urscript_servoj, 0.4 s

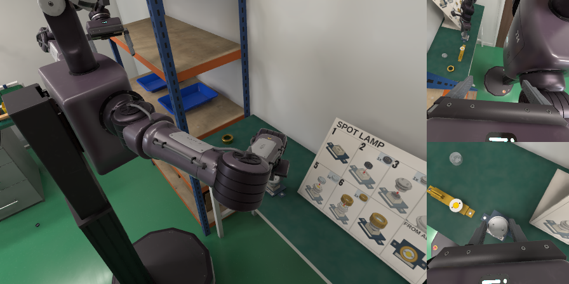R joints 90 82 -118 114 -39 -10 -94, 457 -319 863, 37 21 -90, 48 -88 0, 49. L joints 4 97 65 138 -84 82 -97, 199 178 1283, -13 -59 -80, -99 5 12, 110. Torso joints 750. Base. Camera -88 -788 1621, 43 65 -63, 78 -62 -11
servoj([1.5788, 1.4228, -2.0516, 1.9850, -0.6833, -0.1746, -1.6351]) # right
rq_move(140) # right
servoj([0.0731, 1.6847, 1.1329, 2.4048, -1.4688, 1.4314, -1.6983]) # left
rq_move(0) # left
set_torso([0.750])
set_base([0.000, 0.000, 0.0000])

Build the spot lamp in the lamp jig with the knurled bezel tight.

servoj([1.5971, 1.4403, -2.0328, 2.0054, -0.7217, -0.1713, -1.6248]) # right
rq_move(132) # right
servoj([0.0738, 1.6818, 1.1332, 2.4075, -1.4700, 1.4313, -1.6982]) # left
set_base([0.000, 0.000, -0.0003])
